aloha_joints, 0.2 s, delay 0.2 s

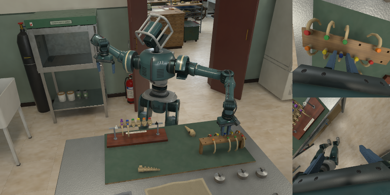R joints 0 119 33 122 -48 98 -136, 289 -300 415, 0 0 -100, 0 -100 0, 110. L joints 64 84 -73 80 89 -81 27, 390 578 131, -1 1 -100, 51 -86 -1, 28. Torso joints 491. Base. Camera 1677 571 1079, -81 -33 -49, -36 93 -3
[1.114, 1.471, -1.278, 1.403, 1.549, -1.409, 0.467, 0.26, 0.005, 2.078, 0.569, 2.134, -0.836, 1.713, -2.372, 1.00, 0.491, 0.000, 0.000, 0.000]

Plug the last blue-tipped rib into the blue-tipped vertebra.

[1.107, 1.469, -1.281, 1.399, 1.549, -1.398, 0.467, 0.26, 0.005, 2.078, 0.569, 2.134, -0.835, 1.713, -2.372, 1.00, 0.491, 0.000, 0.000, 0.000]
